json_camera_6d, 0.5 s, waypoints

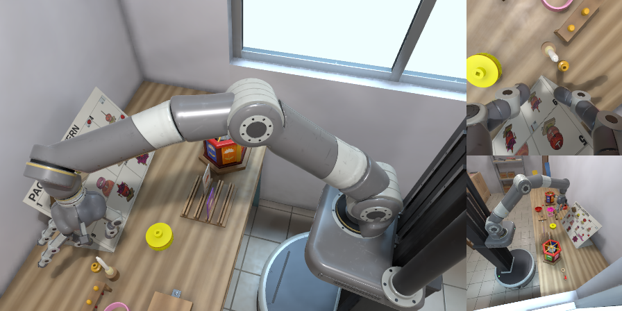R -346 205 858, 0 67 74, -92 29 -25, 29, tips 0 -30 176, 30 125 157, 0 22 178, -30 125 157. Base. Camera 970, -2 -61 -79
{"arm": {"position": [-0.346, 0.205, 0.858], "rotation": [0.384, 0.687, -0.617, -0.923, 0.288, -0.255], "gripper": 0.029, "thumb": [0.000, -0.030, 0.176], "index": [0.030, 0.125, 0.157], "middle": [0.000, 0.022, 0.178], "ring": [-0.030, 0.125, 0.157]}, "base": [0.000, 0.000, 0.000]}

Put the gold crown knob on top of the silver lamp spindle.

{"arm": {"position": [-0.397, 0.253, 0.887], "rotation": [0.437, 0.640, -0.633, -0.900, 0.317, -0.300], "gripper": 0.027, "thumb": [0.000, -0.027, 0.176], "index": [0.030, 0.125, 0.158], "middle": [0.000, 0.023, 0.178], "ring": [-0.030, 0.125, 0.156]}, "base": [0.000, 0.000, 0.000]}
